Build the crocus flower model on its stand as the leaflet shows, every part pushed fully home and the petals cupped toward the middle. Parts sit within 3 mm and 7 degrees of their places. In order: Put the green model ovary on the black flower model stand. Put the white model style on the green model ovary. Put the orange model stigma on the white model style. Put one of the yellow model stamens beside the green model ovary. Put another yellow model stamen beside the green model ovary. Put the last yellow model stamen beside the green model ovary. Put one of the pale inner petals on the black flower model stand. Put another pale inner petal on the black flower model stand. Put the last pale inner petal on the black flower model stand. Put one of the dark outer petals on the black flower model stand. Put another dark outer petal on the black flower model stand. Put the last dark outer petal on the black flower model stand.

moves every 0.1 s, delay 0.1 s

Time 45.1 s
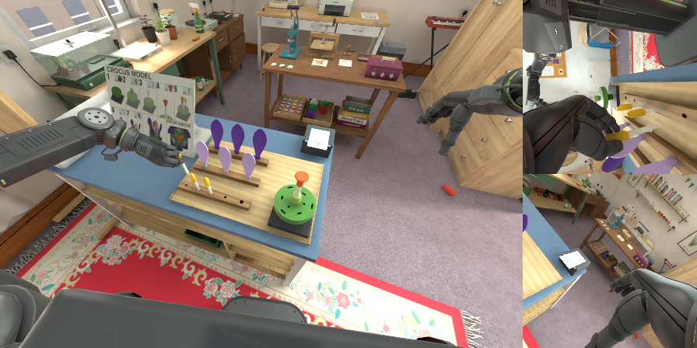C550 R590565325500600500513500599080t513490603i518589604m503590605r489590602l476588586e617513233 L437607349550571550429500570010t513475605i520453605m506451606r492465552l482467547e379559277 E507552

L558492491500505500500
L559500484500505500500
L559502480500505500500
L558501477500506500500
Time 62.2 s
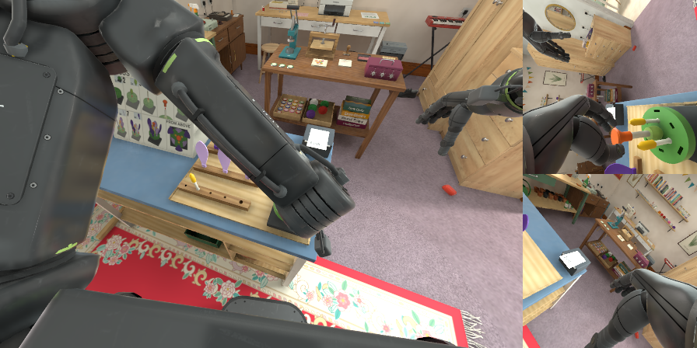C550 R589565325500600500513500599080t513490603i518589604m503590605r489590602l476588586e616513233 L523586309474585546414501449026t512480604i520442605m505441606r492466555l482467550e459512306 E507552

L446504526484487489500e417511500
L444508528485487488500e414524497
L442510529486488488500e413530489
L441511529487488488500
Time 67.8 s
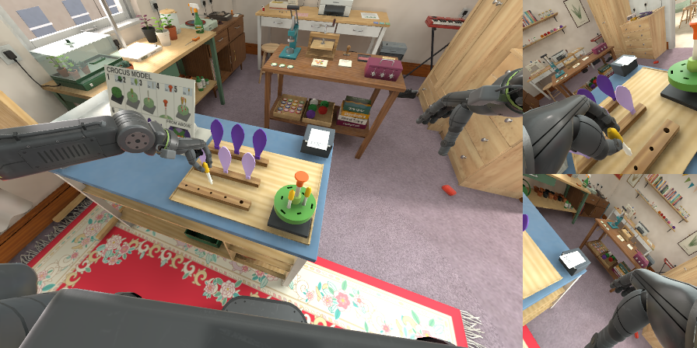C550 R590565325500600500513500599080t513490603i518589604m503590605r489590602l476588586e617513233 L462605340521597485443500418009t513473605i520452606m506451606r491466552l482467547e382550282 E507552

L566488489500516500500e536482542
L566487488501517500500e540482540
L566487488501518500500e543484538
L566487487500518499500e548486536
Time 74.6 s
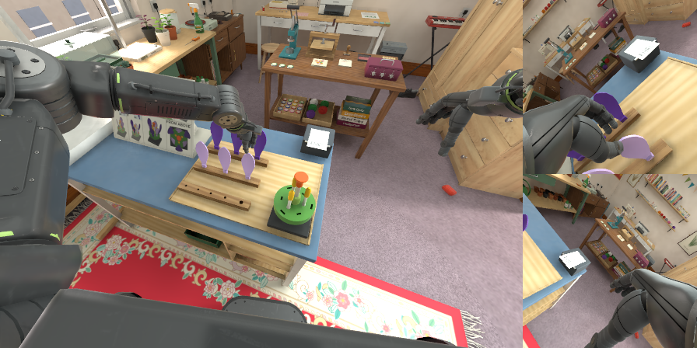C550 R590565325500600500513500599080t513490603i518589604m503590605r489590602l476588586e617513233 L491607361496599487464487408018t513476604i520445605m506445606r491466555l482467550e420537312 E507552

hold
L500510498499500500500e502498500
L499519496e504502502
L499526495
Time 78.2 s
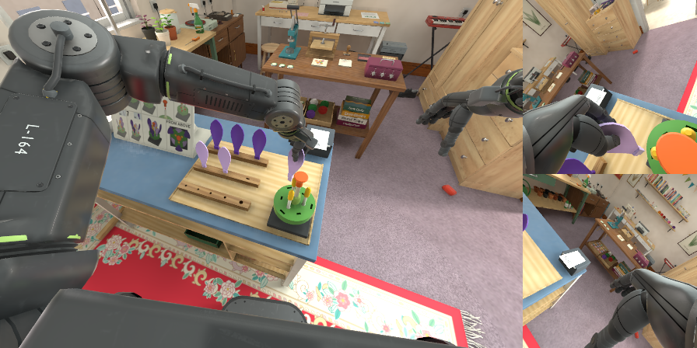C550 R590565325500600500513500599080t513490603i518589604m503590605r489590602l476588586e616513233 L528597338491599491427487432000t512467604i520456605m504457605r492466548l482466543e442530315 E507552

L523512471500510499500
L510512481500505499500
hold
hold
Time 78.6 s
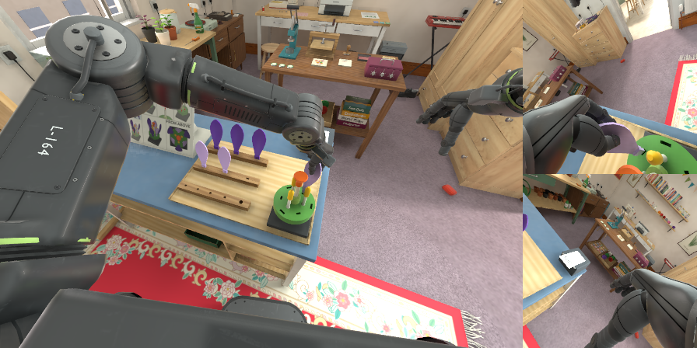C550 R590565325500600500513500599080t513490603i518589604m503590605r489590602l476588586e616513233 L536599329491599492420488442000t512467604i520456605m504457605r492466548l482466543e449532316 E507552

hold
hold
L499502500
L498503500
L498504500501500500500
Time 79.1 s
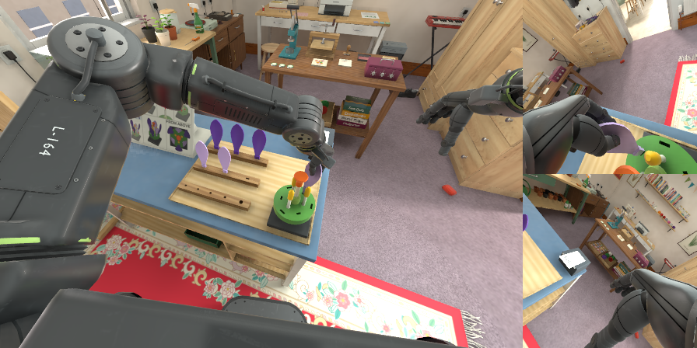C550 R590565325500600500513500599080t513490603i518589604m503590605r489590602l476588586e616513233 L537600329491599492420488442000t512467604i520456605m504457605r492466548l482466543e449532316 E507552

L498504500
L499504499
L499504499
L499505499
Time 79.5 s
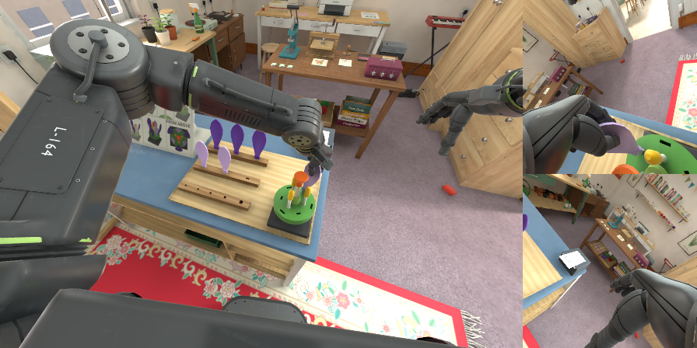C550 R590565325500600500513500599080t513490603i518589604m503590605r489590602l476588586e616513233 L536601329491599493420488442000t512467604i520456605m504457605r492466548l482466543e450532316 E507552

L499505499
L499504499
hold
hold
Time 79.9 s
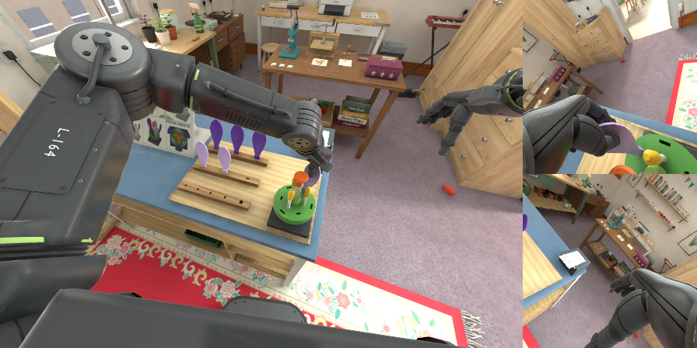C550 R590565325500600500513500599080t513490603i518589604m503590605r489590602l476588586e616513233 L536602329491599493420488442000t512467604i520456605m504457605r492466548l482466543e450533316 E507552

hold
L498504498501499500500
L498507498501498500500
L498510498502498500500
L499510498502498500500
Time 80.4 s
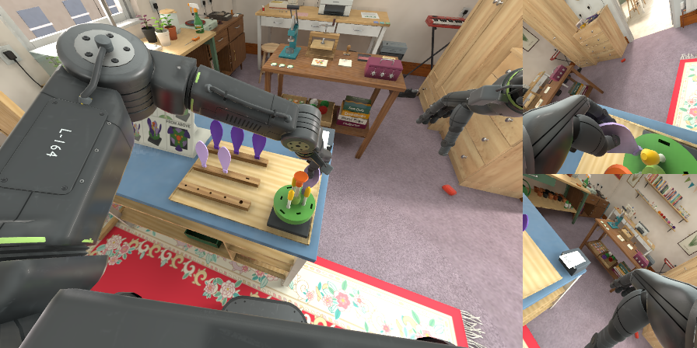C550 R590565325500600500513500599080t513490603i518589604m503590605r489590602l476588586e616513233 L536604329491599493420489440000t512467604i520456605m504457605r492466548l482466543e450534316 E507552

L499507498501498500500
hold
hold
hold
Lt500492497i499505498m500505498r500499500
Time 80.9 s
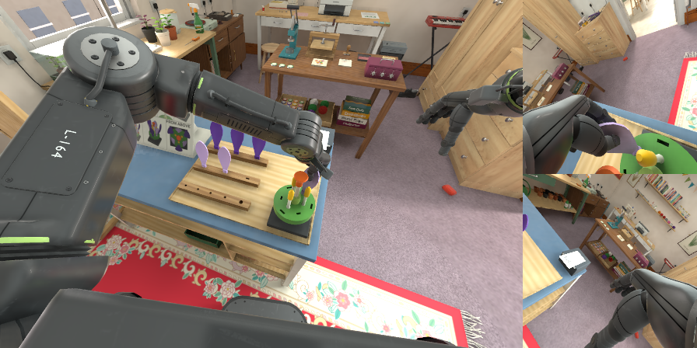C550 R590565325500600500513500599080t513490603i518589604m503590605r489590602l476588586e616513233 L536606329491599494422489439000t512467604i520456605m504457605r492466548l482466543e451535317 E507552

L499500499t501500500i500501500m500501500r500500499
Lt500501500i500499500m500499500r500501500
Lt500501500i500498500m500498500r500501500
Lt500501500i500497500m500497500
L498499499t500502500i500497500m500497500
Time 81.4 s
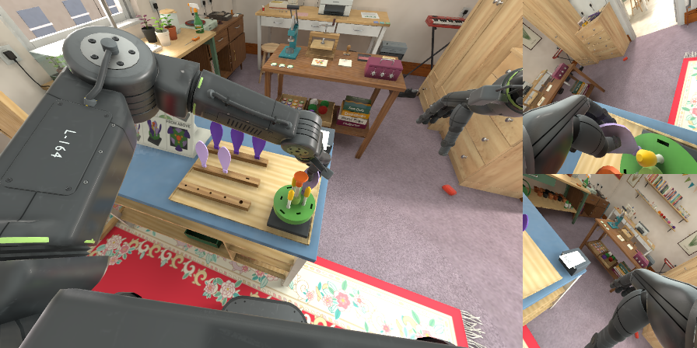C550 R590565325500600500513500599080t513490603i518589604m503590605r489590602l476588586e616513233 L536605329491599494422489439002t512469604i520455605m504455605r492466548l482466543e451534316 E507552

L499491500t500506500i500493500m500493500r500500502l500501502e499486496
L500481501t500505500m501493500r500499504l500501504e499483495
L502472501i500495500r500500504
L501468501
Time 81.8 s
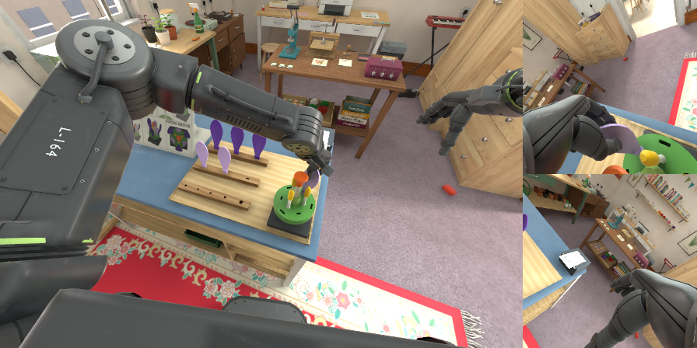C550 R590565325500600500513500599080t513490603i518589604m503590605r489590602l476588586e616513233 L536602329491599494422489439012t512474604i520449605m504449605r492466549l482467545e451532316 E507552

L492468504500498500500r500500502l500500501
L480471509500495500500t500501500i500498500m500498500r500500502l501500501
L465482518500489500500l501500501e471485493
L453494527499485500500r500500502l500500501e465491494
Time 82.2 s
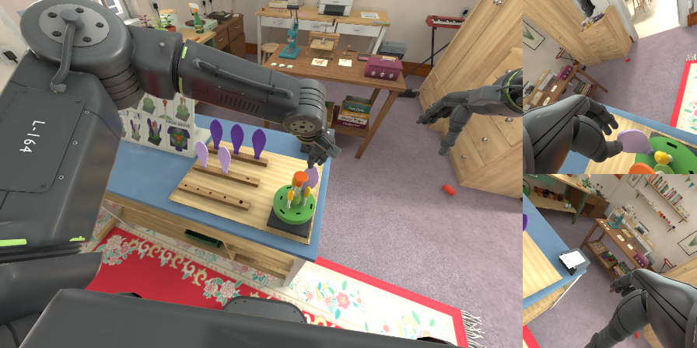C550 R590565325500600500513500599080t513490603i518589604m503590605r489590602l476588586e616513233 L534591331491599494423489437016t512475604i520446605m505446605r492466553l482467548e447527314 E507552

L446504532499484501500l500500502e462497494
L444509534499485501500r500500502e461502494
L442512533500487501500e460505493
L442512531500489501500e460507492
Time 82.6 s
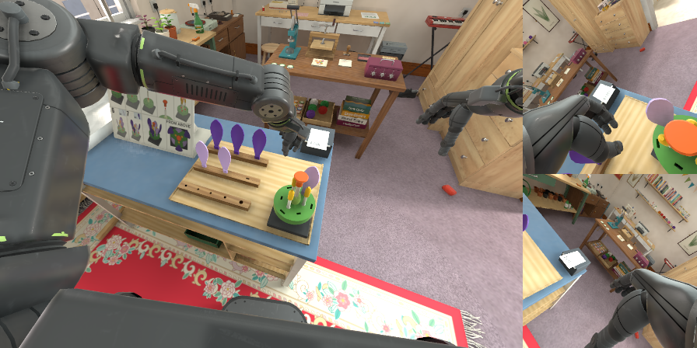C550 R590565325500600500513500599080t513490603i518589604m503590605r489590602l476588586e616513233 L517590342493599491436488424018t512476604i520445605m505445605r492466555l482467550e434526313 E507552

L442512530500490500500e461508490
L442512530499490500500e465508489
L442513531499489501500e468509489
L443515532500489501500e472510490
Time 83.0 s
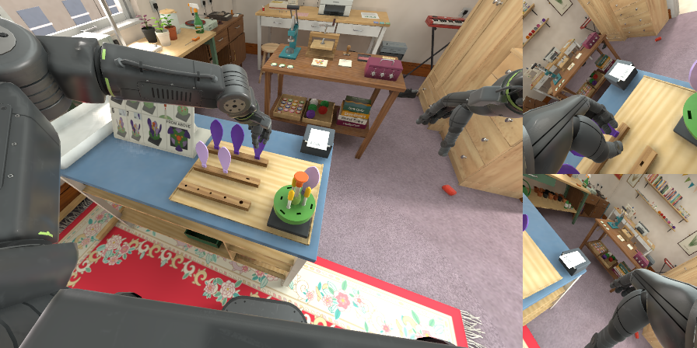C550 R590565325500600500513500599080t513490603i518589604m503590605r489590602l476588586e617513233 L497594354494599490446488416018t512476604i520445605m505445605r492466556l482467550e420530310 E507552

L444520530500488501500e476511491
L447524526500489500500e479512492
L457526518500490500500
L468525511500493501500
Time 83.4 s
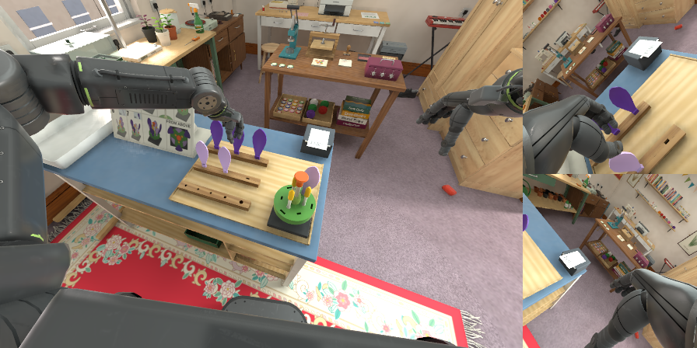C550 R590565325500600500513500599080t513490603i518589604m503590605r489590602l476588586e617513233 L480599364495599488457487411018t512476604i520445605m505445605r492466556l482467550e411535307 E507552

L482517505
hold
hold
hold
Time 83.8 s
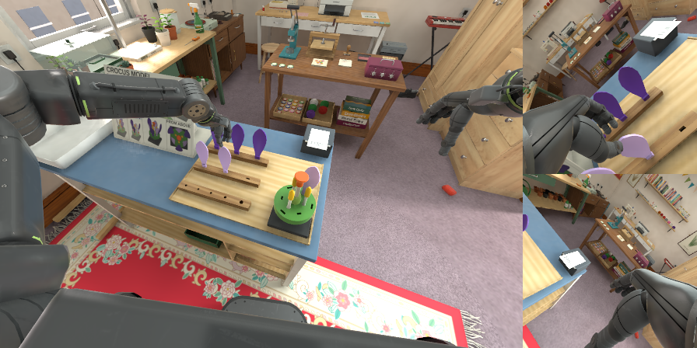C550 R590565325500600500513500599080t513490603i518589604m503590605r489590602l476588586e617513233 L470607368495599487464486408018t512476604i520445605m505445605r492466556l482467550e408539306 E507552

hold
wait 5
L500509498500500499500
L500519496
L499527495
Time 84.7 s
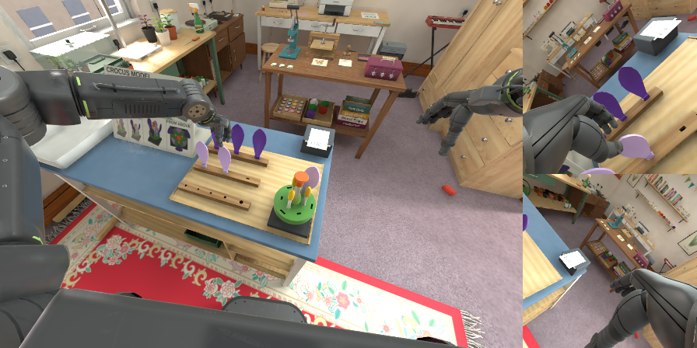C550 R590565325500600500513500599080t513490603i518589604m503590605r489590602l476588586e617513233 L470608368495599487464487408018t512476604i520445605m505445605r492466556l482467550e408539306 E507552

L498529495
L498528496e503505503
L499524496t500498500i500502500m501503500e502504502
L499517496t500496500i500504500m501505500
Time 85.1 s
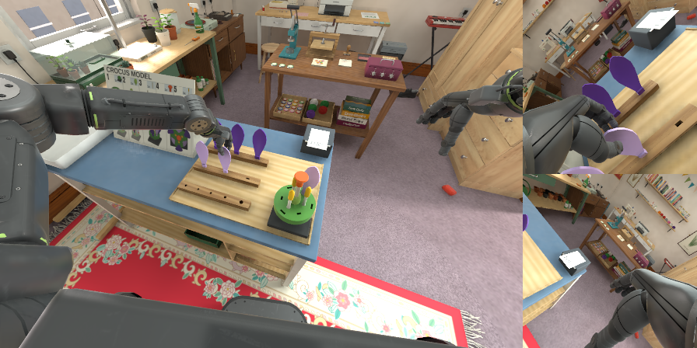C550 R590565325500600500513500599080t513490603i518589604m503590605r489590602l476588586e617513233 L469617367496599487464486408018t512476604i520445605m505445605r492466556l482467550e408543307 E507552

L499510497m500505500
Lt500496500i500504500m500505500
Lt500496500i500504500m500505500
Lt500496500i500504500m500505500
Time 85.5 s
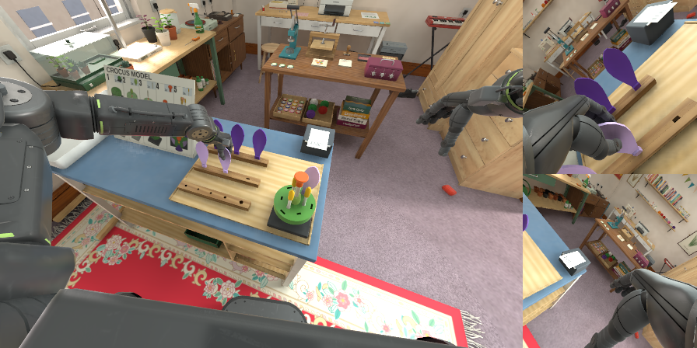C550 R590565325500600500513500599080t513490603i518589604m503590605r489590602l476588586e617513233 L469622366496599487464487408010t512472604i520449605m505450605r492466556l482467550e409545308 E507552

L500501499t500496500i500505500m500505500
Lt500496500i500505500m500505500
L500499499t500501500i500505500m500501500
L500491499t501496499i499501500m500502499
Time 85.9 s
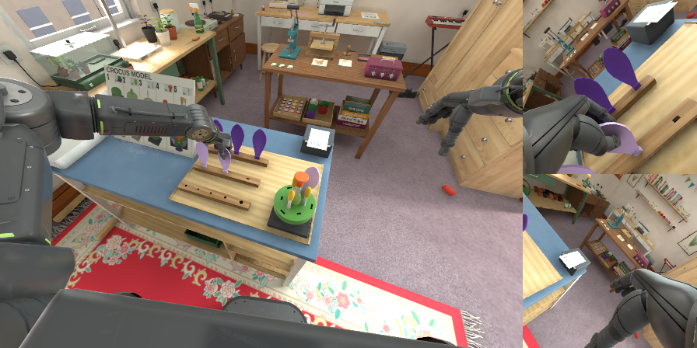C550 R590565325500600500513500599080t513490603i518589604m503590605r489590602l476588586e617513233 L469622366496599487464487408001t512468605i520454605m506455606r492466556l482467550e409545308 E507552

L500481499t501489496i498503498m499505497r500500498l500500499
L500474499t502482493i498505497m499508495l501500498
L499473499t502482492i498507496m499509495r500500497
L499482499t502483493i498508497l501500498
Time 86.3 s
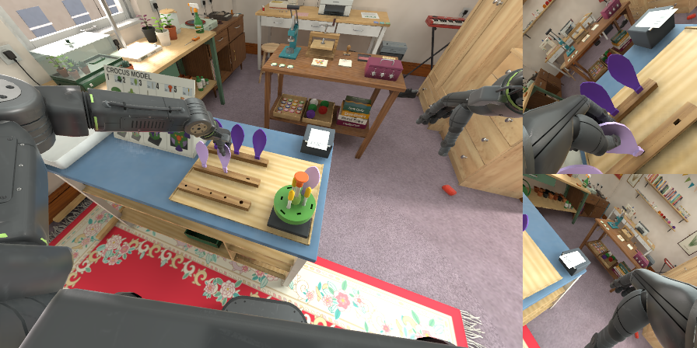C550 R590565325500600500513500599080t513490603i518589604m503590605r489590602l476588586e617513233 L469616366496599487464487408000t513467604i520455605m505456605r492466554l482467549e408543307 E507552

L500491499r500500498l500500498
L500498499r500500498l500500498
Lr500500498l500500498
hold
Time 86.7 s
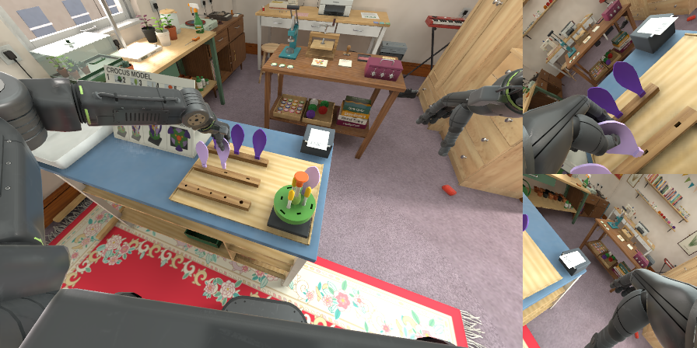C550 R590565325500600500513500599080t513490603i518589604m503590605r489590602l476588586e617513233 L469611366496599487464487408000t513466604i519455605m506456605r492466552l482467547e407541306 E507552

L500500498500499500500t501484493r500500498l500500498
L502495494500495500500
L505489489500490499500
L510484483500484499500r500499498l500499499e503481497
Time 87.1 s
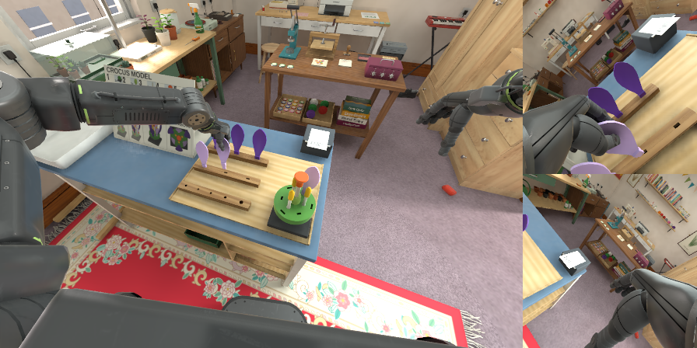C550 R590565325500600500513500599080t513490603i518589604m503590605r489590602l476588586e617513233 L470610365496599487467486406000t513466604i519455605m506456605r492466549l482467544e407540306 E507552

L514482479501480499500
L519483477501478500500
L522486477501477500500
L524490477500477500500r499499499l500499499
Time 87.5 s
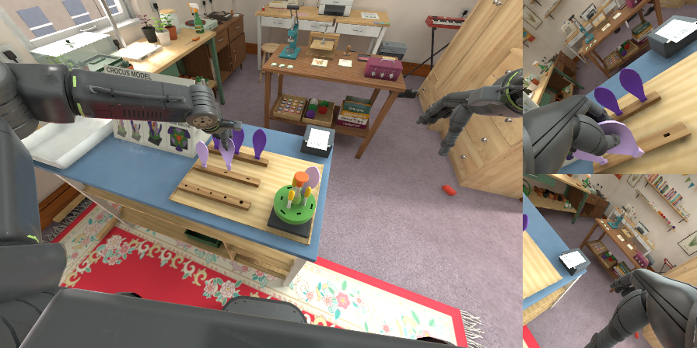C550 R590565325500600500513500599080t513490603i518589604m503590605r489590602l476588586e617513233 L475604358500599488491488401000t513466604i519455605m506456605r492465548l482466544e409535306 E507552

L525493478501477500500
L526496478501477500500e531485510
L526497479501477500500e536479508
L525497479501477500500e541472505
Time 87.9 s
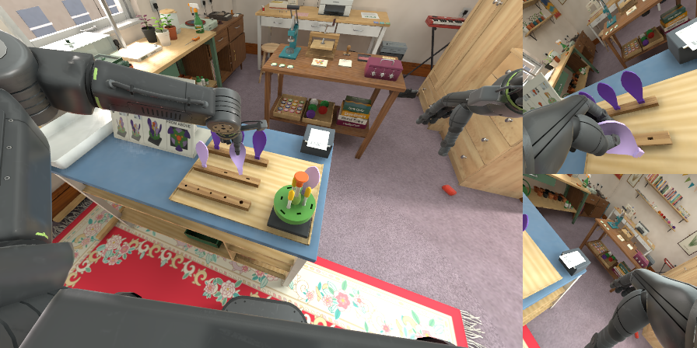C550 R590565325500600500513500599080t513490603i518589604m503590605r489590602l476588586e617513233 L484601351504599489519489403000t513466604i519455605m506456605r491465547l482465543e417531309 E507552

L523496479501477500500e545466500
L521496479501477500500e547465496
L521496479501477500500t500484494r500499500e549466492
L521496478501477500500e548471491
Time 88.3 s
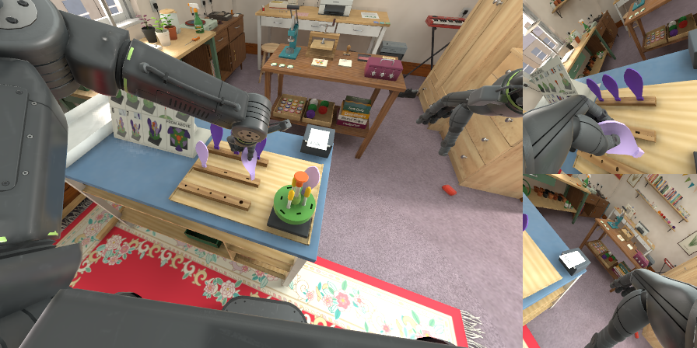C550 R590565325500600500513500599080t513490603i518589604m503590605r489590602l476588586e616513233 L493600343507599492546490412000t513466604i519455605m506456605r491465547l482465543e433521310 E507552

L522496476500477500500e544478491
L523496472500477501500e544479488
L524497470500477501500e548478483
L524499471501477501500e548481481
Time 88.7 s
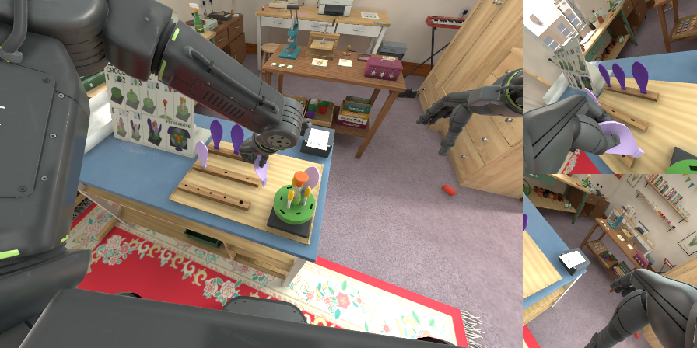C550 R590565325500600500513500599080t513490603i518589604m503590605r489590602l476588586e616513233 L501598335508600495569491428000t512466604i519455605m506456605r491464547l482465543e450513307 E507552

L524501474501478500500e538494489
L522504479501479500500e526507499
L519506486500481500500e521509501
L511506492500487500500
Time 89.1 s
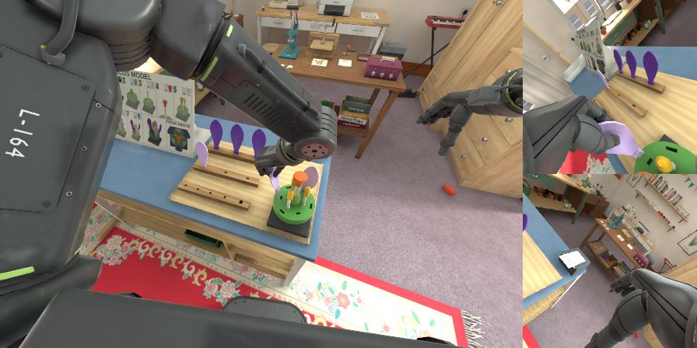C550 R590565325500600500513500599080t513490603i518589604m503590605r489590602l476588586e616513233 L509598326509600499586492449000t512466604i519455605m506456605r491464547l482465543e464511304 E507552

hold
hold
hold
hold
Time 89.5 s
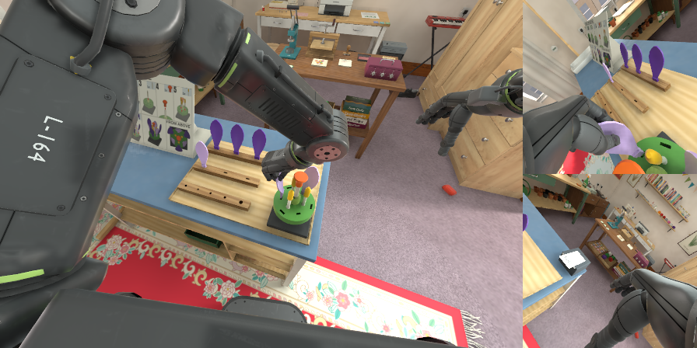C550 R590565325500600500513500599080t513490603i518589604m503590605r489590602l476588586e616513233 L511599325508600500590492457000t512466604i519455605m506456605r491464547l482465543e469513304 E507552

hold
hold
L499501500
L498501500
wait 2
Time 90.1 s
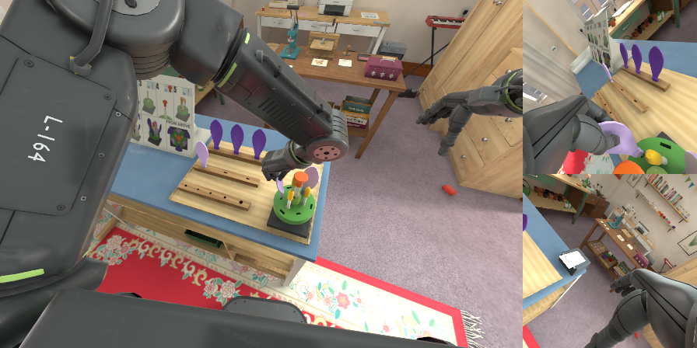C550 R590565325500600500513500599080t513490603i518589604m503590605r489590602l476588586e616513233 L511599325509600500590492457000t512466604i519455605m506456605r491464547l482465543e469513304 E507552

hold
L500502499
L500504498
L500504498
L499504499
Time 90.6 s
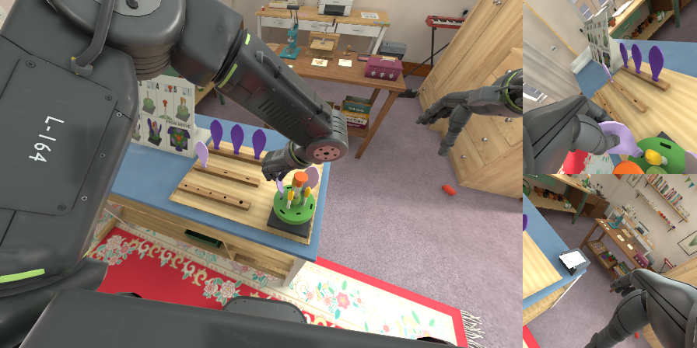C550 R590565325500600500513500599080t513490603i518589604m503590605r489590602l476588586e616513233 L512600325509600500590492457000t512466604i519455605m506456605r491464547l482465543e469514304 E507552

L499504499
L499504499t499484493i500507497
L499505499
L499505500e497502502
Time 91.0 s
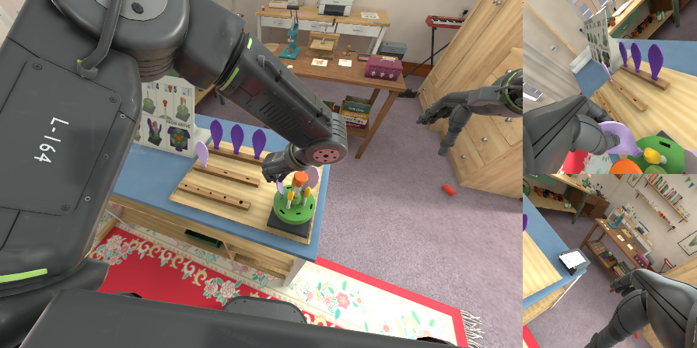C550 R590565325500600500513500599080t513490603i518589604m503590605r489590602l476588586e616513233 L512601325509600500590492457000t512466604i519455605m506456605r491464547l482465543e469514304 E507552

Li499505498m499509495
L499503499500499500500
hold
Lt500484493i498505498m497510495
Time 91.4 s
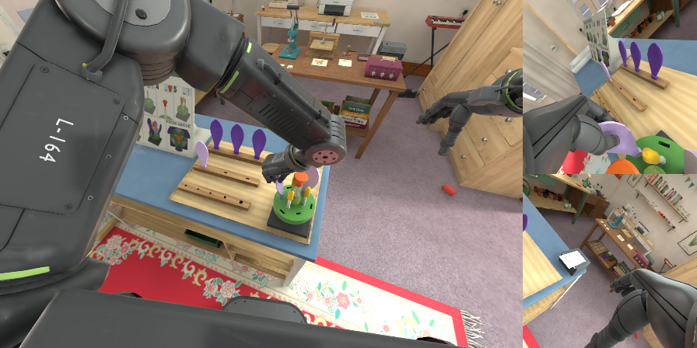C550 R590565325500600500513500599080t513490603i518589604m503590605r489590602l476588586e616513233 L512602325509600500590492457000t512466604i521455605m507456605r491464547l482465543e469516305 E507552

hold
hold
Lm502507497
L498502499
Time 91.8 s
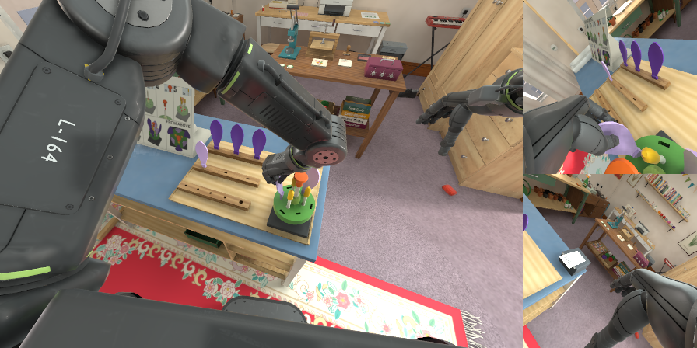C550 R590565325500600500513500599080t513490603i518589604m503590605r489590602l476588586e616513233 L512602325508600500590492457000t511466604i520455605m501457605r491464547l482465543e469516305 E507552

L499506500500499500500
L499509500499498500500i498507497m500509495
L499511500499497500500
L499509500499497500500
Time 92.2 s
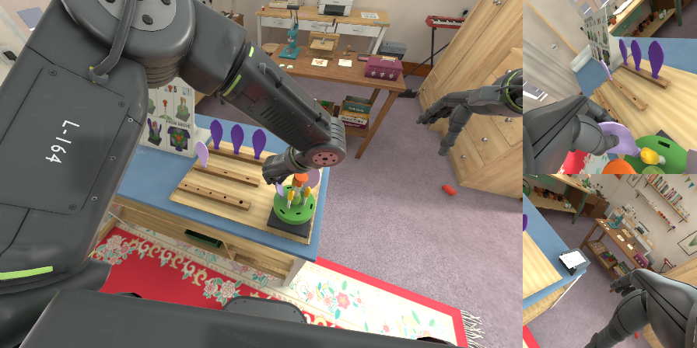C550 R590565325500600500513500599080t513490603i518589604m503590605r489590602l476588586e616513233 L512604325508600499591492458000t511466604i520455605m504456606r491464547l482465543e470517306 E507552

hold
hold
hold
Lt501492497i499503499m501504498
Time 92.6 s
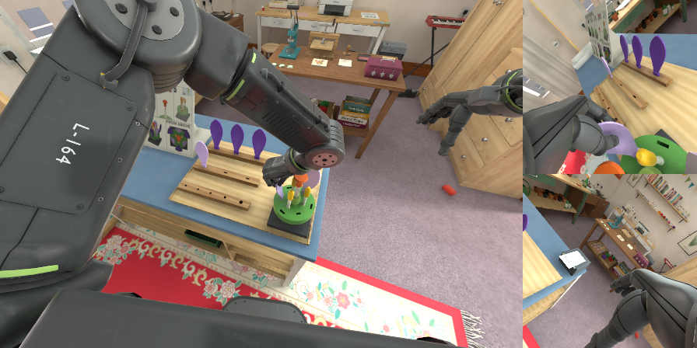C550 R590565325500600500513500599080t513490603i518589604m503590605r489590602l476588586e616513233 L512606325508600499592492461000t511466604i520455605m503456606r491464547l482465543e470518306 E507552

L499501499t500499500i500500501m500501500
Lt500501500i500499500m500499500
Lt500502500i500499500m499498500
Li500497499
L498499499t500502500m499497500
L498491499t501506500i500494500m500493500r500502502l500501503e496487494
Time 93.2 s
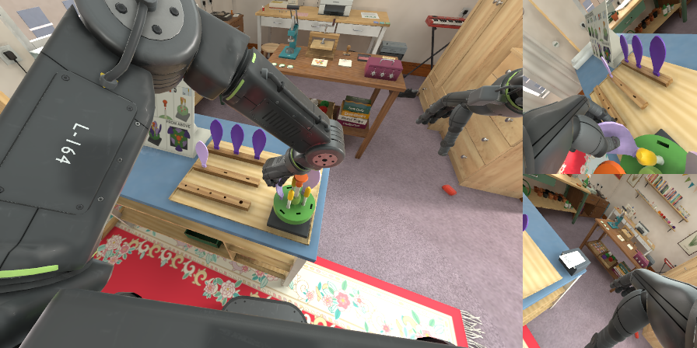C550 R590565325500600500513500599080t513490603i518589604m503590605r489590602l476588586e616513233 L512606325508600499592492461003t511469604i520453605m503454606r491464547l482465543e470518306 E507552

L497481499m502493499r500502503e495479489
L496473499i500496500r500501505l500501505e494473484
L495469501t501502500i500498500m502498500r500501503e493472483
L491470509500503500500r500500502e487476486
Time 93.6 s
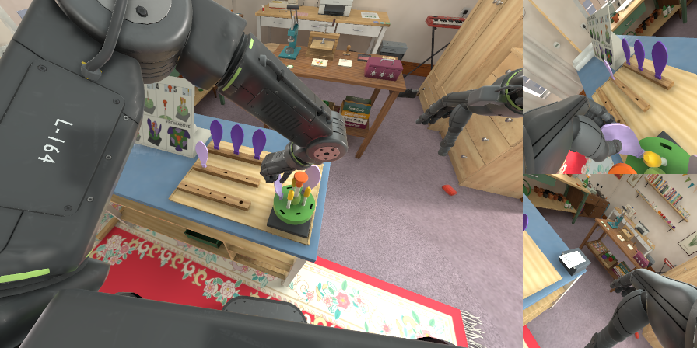C550 R590565325500600500513500599080t513490603i518589604m503590605r489590602l476588586e616513233 L511600325508600499592492461014t512474604i520447605m504447605r492466550l481466546e469514303 E507552

L485476519500507500500t501502500i500498500m501499500r500500502l500500501e480480491
L472486530500513500500i500499500r500500502l500500501e471484495
L461494537500518499500e462489500
L456502537499521499500r500500502e456493502
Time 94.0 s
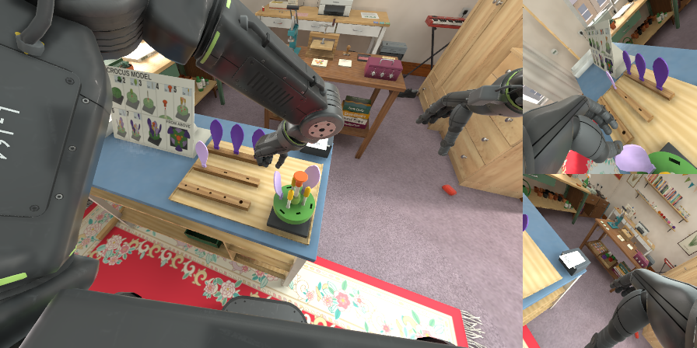C550 R589565325500600500513500599080t513490603i518589604m503590605r489590602l476588586e616513233 L508591330508600498589492456017t513475604i520446605m505446605r492466553l481466548e463507301 E507552

L457505533499522500500l501500501e454499504
L461507528500523500500e454504505
L466507525500523500500
L470507522500523500500l500501501
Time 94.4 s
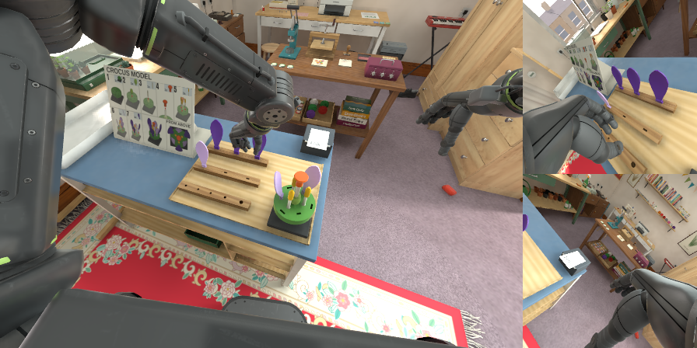C550 R590565325500600500513500599080t513490603i518589604m503590605r489590602l476588586e616513233 L492592344508600494573490432018t513476604i520446605m505446605r492466555l482466549e448507303 E507552

L473506520500523500500e455513503
L474506519500522500500e453517502
L475506519500522499500e451523502
L474506519500522499500e451527500
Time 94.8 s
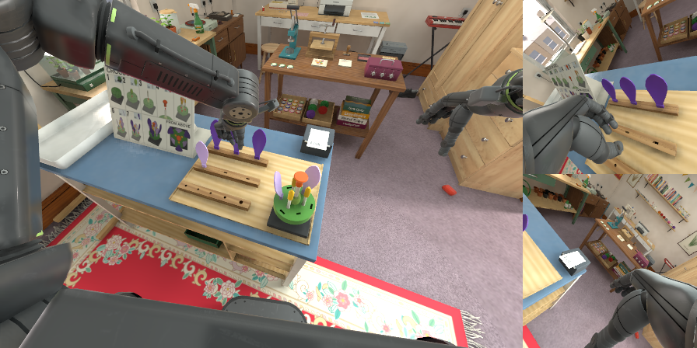C550 R590565325500600500513500599080t513490603i518589604m503590605r489590602l476588586e616513233 L482594352506599491551490415018t513476604i520446605m505446605r492466555l482467550e433512305 E507552

L474505519500523500500e452530498
L472505520500522500500e454533496
L470504522499522500500e458532493
L466504523499522500500
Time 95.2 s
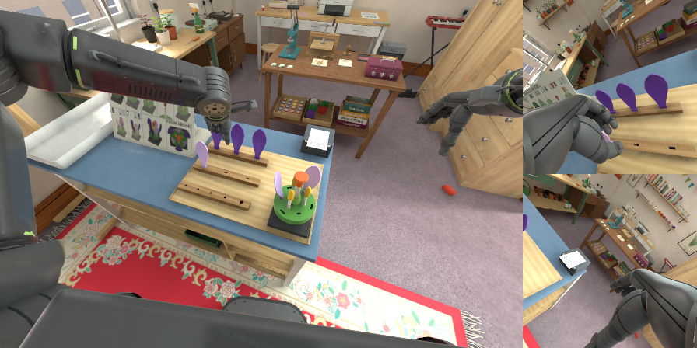C550 R590565325500600500513500599080t513490603i518589604m503590605r489590602l476588586e617513233 L474595359504599489525489404018t513476604i520446605m505446605r492466555l482467550e416523305 E507552

L464505524500523500500
L463507524500523500500
L464510524500522500500
L466516521500522500500
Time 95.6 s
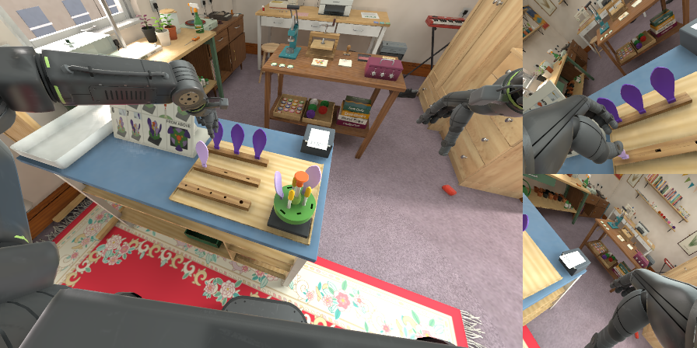C550 R590565325500600500513500599080t513490603i518589604m503590605r489590602l476588586e617513233 L462596368500599487498487401018t513476604i520446605m505446605r492466555l482467550e405532302 E507552

L469522517500522500500
L475526511500519500500
L482525506500515500500
L490517502
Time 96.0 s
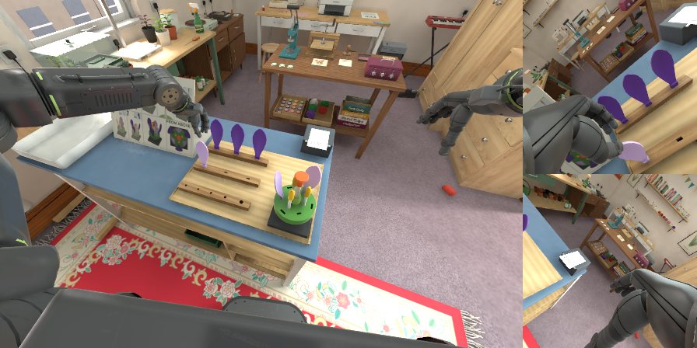C550 R590565325500600500513500599080t513490603i518589604m503590605r489590602l476588586e617513233 L452602374497599487475486404018t513476604i520446605m505446605r492466555l482467550e400539301 E507552

L496508500501504501500
hold
hold
hold
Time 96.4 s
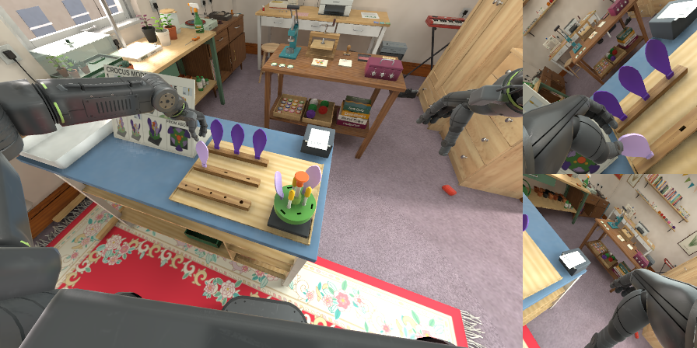C550 R590565325500600500513500599080t513490603i518589604m503590605r489590602l476588586e617513233 L448607376495599487465486407018t513476604i520446605m505446605r492466555l482467550e400542301 E507552

hold
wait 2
L501500498
hold
hold
